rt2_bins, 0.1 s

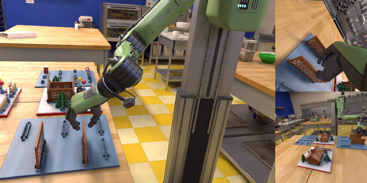R 353 -534 113, -36 -9 -93, 21 -98 2, 22, tips 15 29 124, 23 65 126, 6 66 126, -10 40 66. Base. Camera 970 -430 471, -93 7 -36, 5 100 8

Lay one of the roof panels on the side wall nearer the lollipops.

0 126 127 121 128 127 128 197 128 128 128 128 128 128 128 128 128 128 128 128 128 128 128
